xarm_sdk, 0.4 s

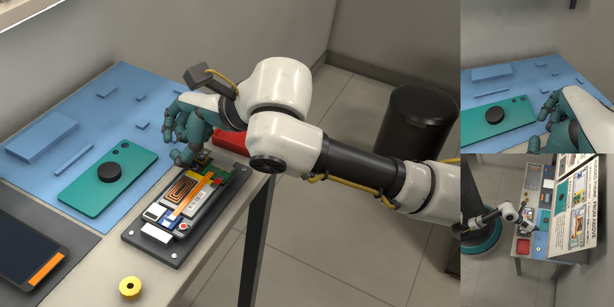R 509 -386 49, 46 27 -85, 50 -86 0, 12, tips 17 28 107, 17 66 108, 6 43 74, -10 40 66, -22 39 60. Base. Camera 352 128 548, 9 -72 -68, -98 -17 5
arm.set_servo_cartesian([509.0, -385.5, 49.1, -179.7, -32.3, 30.0])
arm.set_gripper_position(104)
arm.move_thumb(17.0, 28.0, 106.7)
arm.move_index(17.4, 66.0, 107.6)
arm.move_middle(6.1, 43.4, 74.4)
arm.move_ring(-9.7, 40.3, 66.3)
arm.move_little(-21.6, 39.1, 59.8)
base.move(0.0, 0.0, 0.0)

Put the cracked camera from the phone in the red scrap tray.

arm.set_servo_cartesian([464.3, -401.0, 41.8, -179.7, -30.9, 25.3])
arm.set_gripper_position(88)
arm.move_thumb(17.9, 28.4, 106.4)
arm.move_index(17.4, 64.0, 107.6)
arm.move_middle(6.1, 43.4, 75.0)
arm.move_ring(-10.7, 40.3, 66.3)
arm.move_little(-20.5, 39.1, 59.8)
base.move(0.2, 0.0, 0.0)
